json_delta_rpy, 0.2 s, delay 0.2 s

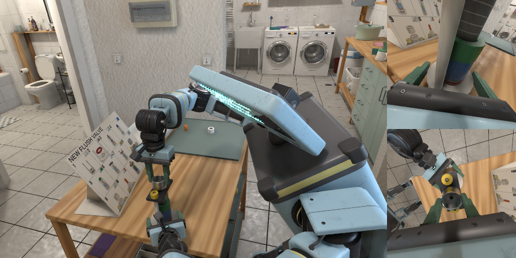R 506 -24 1018, -1 5 -100, 97 -25 -2, 46. L 508 -22 842, 29 -91 -30, -95 -30 1, 99. Base. Camera 327 641 1553, 7 -88 -47, -100 -5 -6

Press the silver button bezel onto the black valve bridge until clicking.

{"right": {"position": {"x": 0.1, "y": -0.7, "z": -0.5}, "rotation": {"roll": 0.4, "pitch": 0.4, "yaw": 0.0}, "grip": 0.32}, "left": {"grip": 0.80}}
